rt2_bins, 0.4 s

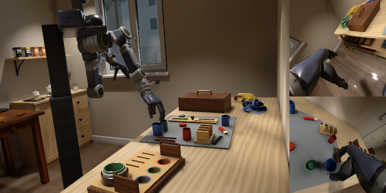R 332 -276 104, 0 -1 -100, 28 -96 1, 70, tips 15 4 125, 24 89 126, 7 89 125, -10 40 66, -21 39 60. L 306 335 264, 0 0 -100, -97 -25 0, 96, tips 15 12 123, 21 -106 124, 4 -106 125, -13 -107 122, -28 -104 102. Base. Camera -69 -1398 432, 29 94 -18, 95 -31 -9

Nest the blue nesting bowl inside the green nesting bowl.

0 130 130 122 128 128 128 69 128 128 128 128 128 128 128 128 128 128 128 128 128 128 128 128 128 128 128 128 128 0 128 128 128 128 128 128 128 128 128 128 128 128 128 128 128 128 128 128
